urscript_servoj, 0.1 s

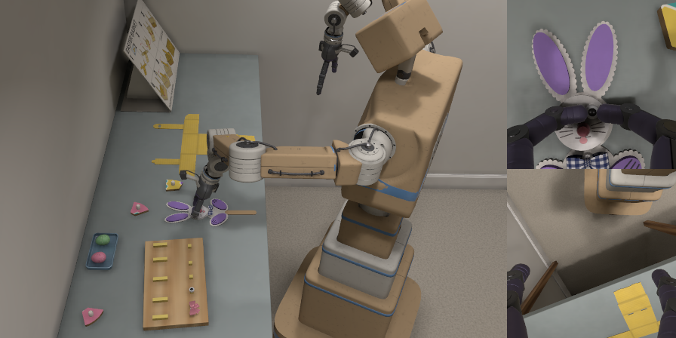R joints 142 29 -105 126 -71 41 99, 288 -193 265, 0 0 -100, 0 100 0, 126, tips 0 -74 146, 0 74 147. L joints 94 32 -115 84 -60 -15 -105, 511 319 8, 32 13 -94, 39 -92 0, 8, tips 0 13 130, 0 -12 131. Torso joints 469. Base. Camera -147 1374 1327, 29 -67 -68, -90 -43 4
servoj([2.4790, 0.4984, -1.8319, 2.1997, -1.2400, 0.7193, 1.7225]) # right
rq_move(0) # right
set_thumb([0.000, -0.074, 0.146]) # right
set_index([0.000, 0.074, 0.147]) # right
servoj([1.6343, 0.5593, -2.0120, 1.4635, -1.0550, -0.2660, -1.8391]) # left
rq_move(238) # left
set_thumb([0.000, 0.013, 0.130]) # left
set_index([0.000, -0.012, 0.131]) # left
set_torso([0.469])
set_base([0.000, 0.000, 0.0000])

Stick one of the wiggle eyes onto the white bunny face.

servoj([2.4802, 0.4989, -1.8310, 2.2008, -1.2401, 0.7201, 1.7236]) # right
servoj([1.6355, 0.5557, -2.0106, 1.4661, -1.0603, -0.2667, -1.8338]) # left
rq_move(220) # left
set_thumb([0.000, 0.018, 0.130]) # left
set_index([0.000, -0.017, 0.131]) # left
set_base([0.000, 0.000, 0.0001])
